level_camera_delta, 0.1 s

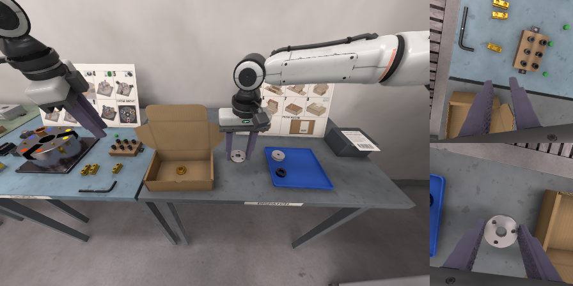R 77 355 318, 1 100 0, -100 1 -3, 53. L -334 257 332, -1 99 17, -36 -16 92, 26. Base. Head -5 43. Camera 456, 0 68 73, 100 0 0

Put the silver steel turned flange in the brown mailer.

R442499492500500501484 L500500500500500500500 B500500500
